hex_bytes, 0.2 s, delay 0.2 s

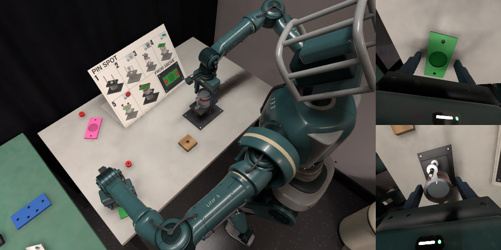R 70 841 728, -3 100 -3, -70 0 72, 80. L -246 951 301, 0 100 -1, 91 0 42, 82. Base. Camera 1767, 0 83 56, 100 0 0

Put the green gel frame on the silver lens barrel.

8008008008008008004668008018058008008009F4800800800
